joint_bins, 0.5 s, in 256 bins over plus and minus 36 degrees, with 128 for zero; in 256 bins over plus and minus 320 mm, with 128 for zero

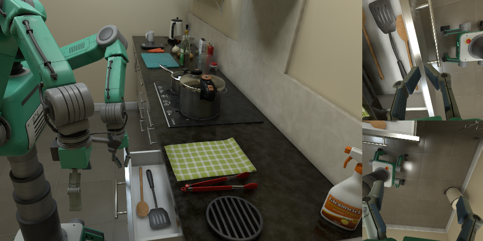R joints 163 -19 -44 122 29 -62 -56, 332 -437 378, 0 0 -100, 0 -100 0, 116. L joints 118 -5 59 103 -75 -49 13, 394 -72 156, 12 -10 -99, -99 -9 -11, 11. Torso joints 317. Base. Camera 474 -941 839, 14 86 -49, 99 -12 6

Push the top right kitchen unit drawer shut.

128 127 129 128 128 127 129 255 96 139 159 138 83 84 156 15 128 128 128 128
